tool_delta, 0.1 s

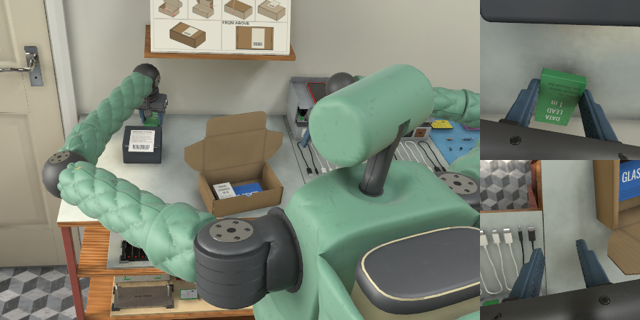R 293 911 1288, -24 97 6, -91 -21 -36, 40. L -221 1023 1519, 4 96 28, -99 0 13, 49. Base. Camera 1062, 5 61 79, 100 -8 0

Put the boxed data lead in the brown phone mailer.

R500500500500500500500 L519518454516494492496 B500500501
